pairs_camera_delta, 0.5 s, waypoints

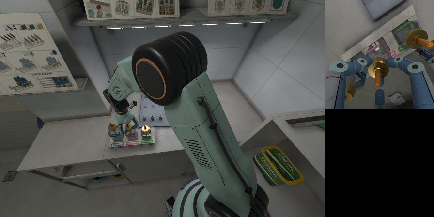R -191 107 686, 0 66 75, 53 64 -56, 32, tips 0 -25 145, 18 12 145, -22 13 145. Base. Camera 1561, 0 -65 -76

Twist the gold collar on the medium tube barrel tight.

position x=+0 y=+5 z=+1 rotation rx=+0.2 ry=+40.7 rz=+46.1 grip=-14 thumb thumb_x=+0 thumb_y=+30 thumb_z=-17 index index_x=-34 index_y=-22 index_z=-28 middle middle_x=+36 middle_y=-22 middle_z=-27 | base forward=+0 left=+1 turn_left=+0.0
